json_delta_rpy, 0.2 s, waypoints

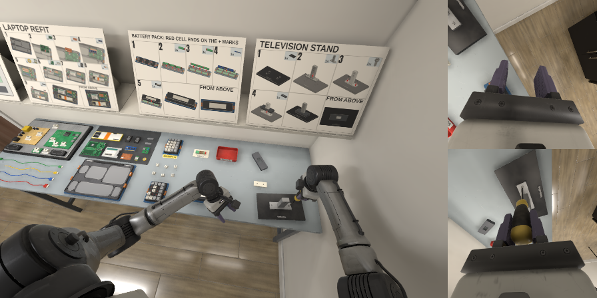R 622 -43 201, 0 0 -100, -89 -45 0, 29. L 359 155 182, -5 -57 -82, -100 9 0, 50. Base. Head 40 56. Camera 214 46 912, 43 36 -83, 64 -77 0

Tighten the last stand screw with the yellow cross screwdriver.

{"right": {"position": {"x": -0.2, "y": 0.0, "z": 0.6}, "rotation": {"roll": 0.0, "pitch": 0.0, "yaw": 30.0}, "grip": 0.00}, "left": {"position": {"x": 0.2, "y": 0.1, "z": 0.1}}, "base": {"forward": 0.1, "left": 0.0, "turn_left": 0.0}, "head": {"pan": -0.1, "tilt": 0.0}}
